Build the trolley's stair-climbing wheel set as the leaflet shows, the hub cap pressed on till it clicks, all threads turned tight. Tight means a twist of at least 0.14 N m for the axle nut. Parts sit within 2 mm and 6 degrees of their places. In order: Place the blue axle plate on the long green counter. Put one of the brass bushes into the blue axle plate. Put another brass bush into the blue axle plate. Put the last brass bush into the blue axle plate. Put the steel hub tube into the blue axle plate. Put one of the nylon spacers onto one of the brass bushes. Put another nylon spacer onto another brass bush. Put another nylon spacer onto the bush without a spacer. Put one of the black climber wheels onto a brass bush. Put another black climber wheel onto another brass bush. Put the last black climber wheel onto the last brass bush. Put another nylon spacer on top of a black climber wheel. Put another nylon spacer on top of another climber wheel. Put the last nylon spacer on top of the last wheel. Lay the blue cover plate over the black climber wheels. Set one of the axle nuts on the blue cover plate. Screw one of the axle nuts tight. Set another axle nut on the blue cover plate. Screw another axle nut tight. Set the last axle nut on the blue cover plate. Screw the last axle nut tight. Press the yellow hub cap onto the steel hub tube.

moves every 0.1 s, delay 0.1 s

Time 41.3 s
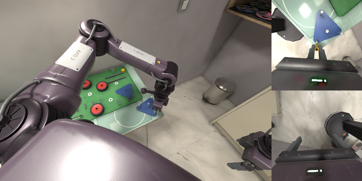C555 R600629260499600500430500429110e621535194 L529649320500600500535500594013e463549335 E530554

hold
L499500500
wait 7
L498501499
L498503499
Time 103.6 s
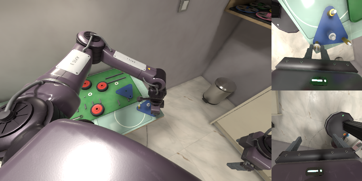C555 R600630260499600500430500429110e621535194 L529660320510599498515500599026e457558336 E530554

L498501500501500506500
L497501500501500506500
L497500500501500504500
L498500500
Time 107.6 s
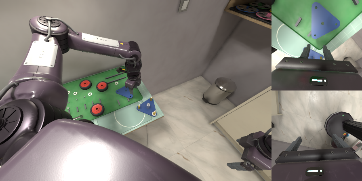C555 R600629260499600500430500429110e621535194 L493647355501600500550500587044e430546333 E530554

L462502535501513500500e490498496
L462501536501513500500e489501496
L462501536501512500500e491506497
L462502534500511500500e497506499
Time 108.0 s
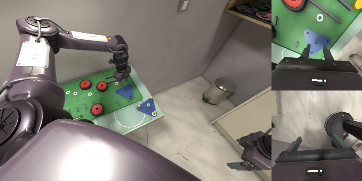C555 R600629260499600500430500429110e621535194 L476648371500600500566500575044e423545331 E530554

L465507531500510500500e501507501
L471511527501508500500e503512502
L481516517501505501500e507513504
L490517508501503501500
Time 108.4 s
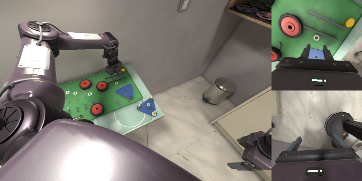C555 R600629260500600500430500429110e621534193 L462652384500600500576500565044e422548330 E530554

L496510503
hold
L500499498500500500500
L500499498
hold
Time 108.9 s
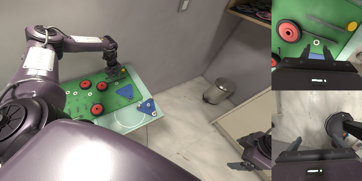C555 R600629260499600500430500429110e621535194 L460656386500600500577500564044e423551331 E530554

hold
L500499499
L501499498
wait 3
L500499499
hold
hold
L499509498
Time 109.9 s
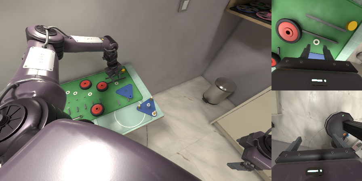C555 R600629260500600500430500429110e621535194 L461656386500600500577500564044e424551331 E530554

L498519498
L498522499
L500520499
L500515499
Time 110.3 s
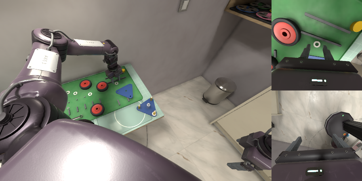C555 R600629260499600500430500429110e621535194 L460663385500600500577500564044e426554332 E530554

L500509499
L500503499
L500500498
L500499498500500500460
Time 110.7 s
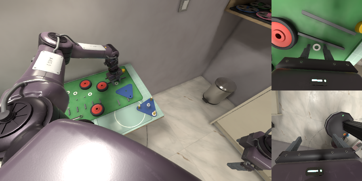C555 R600629260499600500430500429110e621535194 L460668386500600500577500564044e427557332 E530554

L500499499500500500460
L500499499500500500460
hold
L499499498500500500466
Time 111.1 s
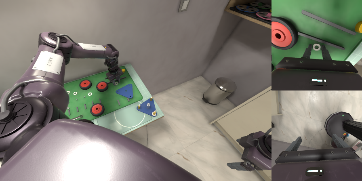C555 R600629260499600500430500429110e621535194 L460668385500600500577500564028e427557332 E530554

hold
hold
hold
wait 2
L500486499
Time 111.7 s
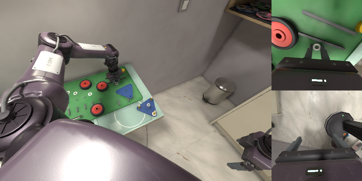C555 R600629260499600500430500429110e621535194 L460668385500600500577500564026e427557332 E530554

L501471499
L505460496
L512457491
L525466484500500500500
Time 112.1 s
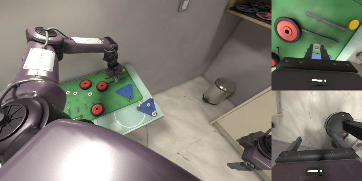C555 R600629260500600500430500429110e621535193 L462655384500600500577500564026e423552331 E530554

L537479477e508490503
L543490474e515493506
L544495473
L544497472
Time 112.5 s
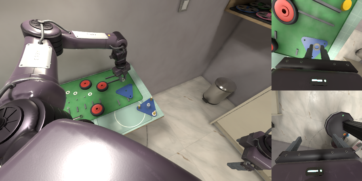C555 R600629260499600500430500429110e621535194 L478647375500600500577500564026e424547331 E530554

L544497472
L544497473
L544497473e531499507
L544497473
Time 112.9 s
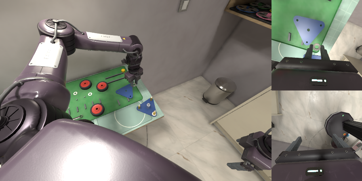C555 R600629260499600500430500429110e621535194 L498646363500600500577500564026e434548334 E530554

L544497473
L543498473
L541500474
L532505480
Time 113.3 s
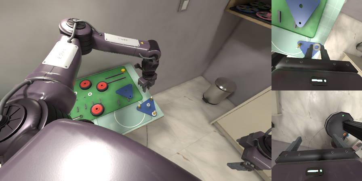C555 R600629260499600500430500429110e621535194 L518645351500600500577500564026e449548336 E530554

L521511486
L509513493
L501513498e508504500
L498511500
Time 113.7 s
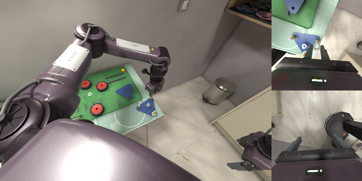C555 R600629260499600500430500429110e620535194 L526650346500600500577500564026e458552336 E530554

L499508500
L499505499
hold
hold
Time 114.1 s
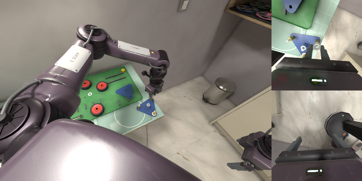C555 R600629260499600500430500429110e621535194 L526653346500600500577500564026e459553336 E530554

hold
hold
L498500500
L497500500
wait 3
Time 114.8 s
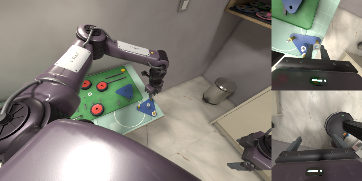C555 R600629260499600500430500429110e621535194 L525654346500600500577500564026e459553336 E530554

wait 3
L499501501
L499504501
L498508500497500497500
L498510501494500495500
L498508502494500495500
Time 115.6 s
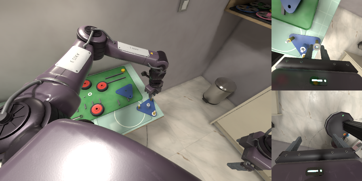C555 R600629260499600500430500429110e620535194 L525656346501600498577500564026e458554336 E530554

L498505500495500495500
L498504500
L499503500
L500502498
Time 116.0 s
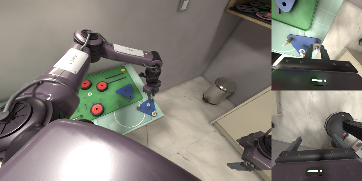C555 R600629260499600500430500429110e621535194 L525659347508599491577500564026e455557336 E530554

L500501497
L500500497
L500500498
L500500498
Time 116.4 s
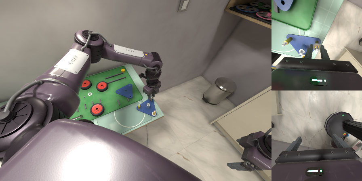C555 R600629260499600500430500429110e621535194 L526659346508599491577500564026e455557336 E530554

L500500498501500501500
L499501499503500503500
L499501500505500504500
L498501501505500504500
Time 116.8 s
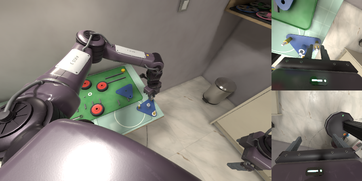C555 R600629260499600500430500429110e621535194 L526660346505600493577500564026e457557336 E530554

L498501500505500504500
hold
L499499500
hold
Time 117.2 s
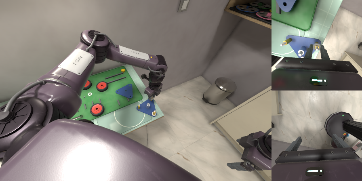C555 R600629260499600500430500429110e621535194 L526661346500600500577500564026e460557336 E530554

hold
L498504499
L498508499
L499509499
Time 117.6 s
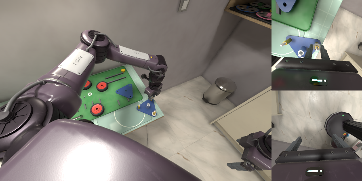C555 R600629260499600500430500429110e621535194 L525661347500600500577500564026e460557336 E530554

L499509500
L499509500
L499509499
L499507499
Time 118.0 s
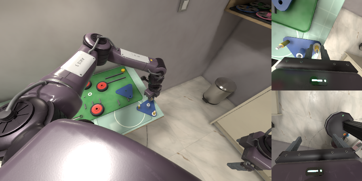C555 R600629260499600500430500429110e621535194 L525666347500600500577500564026e461560335 E530554

L499505499
hold
hold
hold
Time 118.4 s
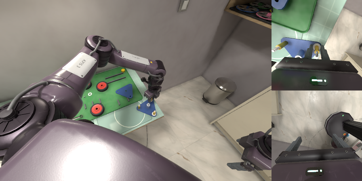C555 R600629260499600500430500429110e621535194 L526668347500600500577500564026e462561335 E530554

L499500500500500500514
hold
hold
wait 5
L498486499
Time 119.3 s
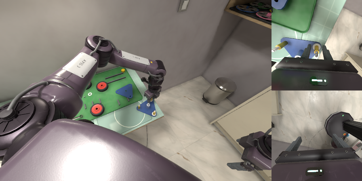C555 R600629260499600500430500429110e621535194 L526668347500600500577500564040e462561335 E530554

L498472499
L497460500e493478503
L491456500500501500504e487475503
L476463502500503500500e474478502
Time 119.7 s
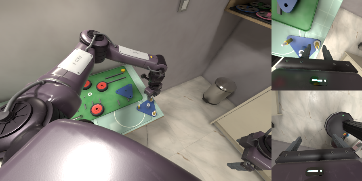C555 R600629260499600500430500429110e621535194 L525657346500600500577500564040e459555336 E530554

L460476504500504500500
L452489506500505500500
L448497506499506500500
L448500505500506500500
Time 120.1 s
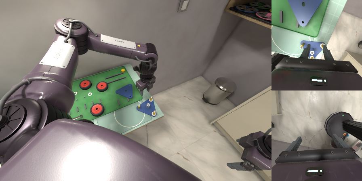C555 R600629260499600500430500429110e621535194 L510646348500600501581499559044e443548336 E530554

L449502505500507501500
L449501505500507501500
L449501505500507500500e460498483
L449501505500508500500e462499481
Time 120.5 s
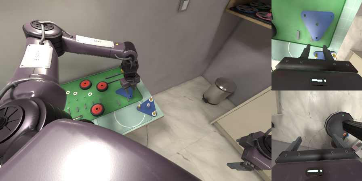C555 R600629260499600500430500429110e621535194 L487647351500600500586500550044e423548331 E530554

L449501505500508500500e464502479
L449501505500507500500e468503478
L449502505500508501500
L449501505500508501500
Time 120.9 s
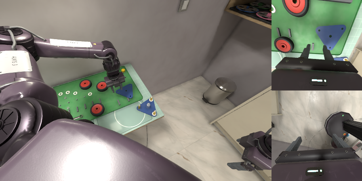C555 R600629260499600500430500429110e621535194 L465647354501600500592499540044e406548321 E530554

L449501505500507500500
L449500505500507500500
L449501504500507500500
L450501505501507500500
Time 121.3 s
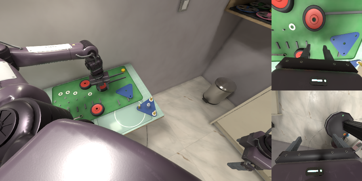C555 R600629260499600500430500429110e621535194 L442648357501600500596500529044e393552308 E530554

L451503505501506501500
L455507504500505501500
L462512503500504501500
L475515502500503500500
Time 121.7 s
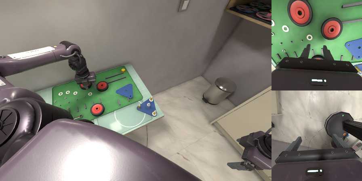C555 R600629260500600500430500429110e621535194 L421650359501600500598499520044e387554299 E530554

L488516501500502500500
L496510500
hold
hold
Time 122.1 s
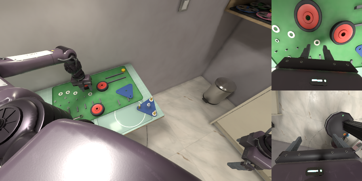C555 R600629260500600500430500429110e622535194 L413656360500600499599500517044e387554299 E530554

hold
hold
hold
L501499498
L502499498
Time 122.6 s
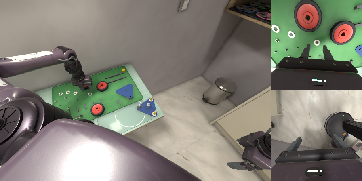C555 R600629260500600500430500429110e621535194 L413656360500600500599500517044e387554299 E530554

hold
hold
hold
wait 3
L500509498
